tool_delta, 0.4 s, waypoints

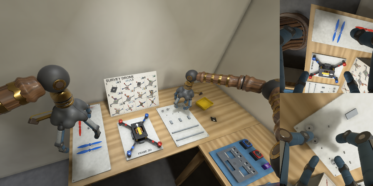R 378 785 740, 0 100 0, -84 0 -55, 77, tips 0 -54 179, 44 0 179, 0 43 179, -41 0 179. L -240 532 318, 0 100 0, -97 0 23, 150, tips 0 85 179, 85 0 179, 0 -85 179, -85 0 179. Base. Camera 852, 4 68 74, 100 -6 0

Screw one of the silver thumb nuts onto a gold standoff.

R496440507501500470466t500522499i484500500m500486500r513500500 L500500500500500500501t500500500i500500500m500500500r500500500 B500500500
